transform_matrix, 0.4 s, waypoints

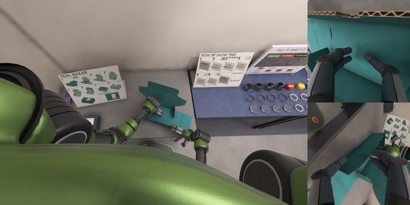R 281 -90 72, 21 80 -56, 14 54 83, 59, tips 0 -39 146, 12 37 147, -12 37 147. L 388 56 26, -3 -43 -90, 8 90 -43, 28, tips 0 20 144, 12 -25 147, -12 -24 146. Base. Camera 83 13 1002, 38 9 -92, 24 -97 0
right matrix: -0.967 0.142 0.214 0.281 0.257 0.538 0.803 -0.090 -0.001 0.831 -0.556 0.072; gripper: 0.059; thumb: 0.000 -0.039 0.146; index: 0.012 0.037 0.147; middle: -0.012 0.037 0.147
left matrix: -0.997 0.076 -0.030 0.388 0.082 0.901 -0.426 0.056 -0.005 -0.427 -0.904 0.026; gripper: 0.028; thumb: 0.000 0.020 0.144; index: 0.012 -0.025 0.147; middle: -0.012 -0.024 0.146
base: 0.000 0.000 0.000

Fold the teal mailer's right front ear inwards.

right matrix: -0.966 0.143 0.214 0.344 0.257 0.542 0.800 -0.077 -0.002 0.828 -0.561 0.065
left matrix: -0.997 0.074 -0.035 0.385 0.082 0.895 -0.438 0.055 -0.001 -0.439 -0.898 0.015; gripper: 0.057; thumb: 0.000 0.050 0.149; index: 0.012 -0.024 0.147; middle: -0.012 -0.023 0.146
base: 0.000 0.000 0.001
